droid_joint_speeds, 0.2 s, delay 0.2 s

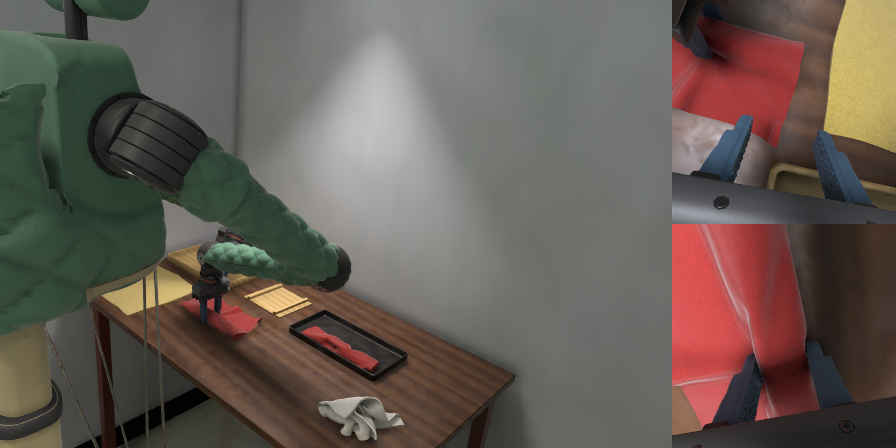R joints 53 7 -102 89 52 -75 1, 527 211 14, 0 0 -100, -100 -1 0, 39. L joints 49 47 -78 87 84 -95 42, 637 328 85, -54 -1 -84, -4 100 2, 55. Torso joints 935. Base. Camera -443 -1088 957, 71 60 -35, 67 -74 9

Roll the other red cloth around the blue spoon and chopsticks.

[0.11, 0.02, 0.00, 0.15, 0.05, -0.07, 0.09, 0.68, 0.00, 0.00, 0.00, 0.00, 0.00, 0.00, 0.00, 0.50, 0.003, 0.000, 0.000, 0.00]
